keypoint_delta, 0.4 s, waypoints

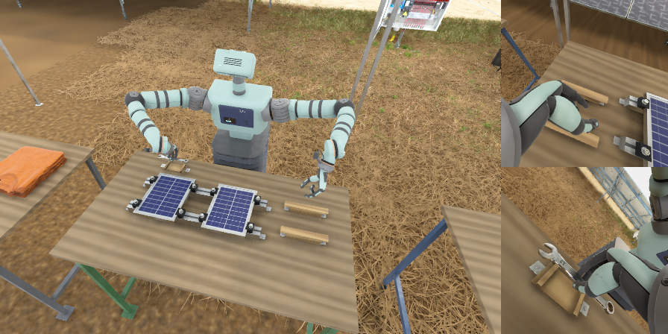R -384 896 975, -3 100 2, 21 -1 98, 8, tips 14 29 104, 18 50 105, 4 50 104. L 244 775 664, -73 68 3, -41 -47 78, 15, tips 13 -20 104, 13 -59 105, 5 -37 62. Base. Camera 966, 2 70 72, 100 -3 0

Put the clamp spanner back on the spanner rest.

R503542499497499508493499492t502518493i499487495m500494497 L500500500t500500500i500500500m500500500 B500500500
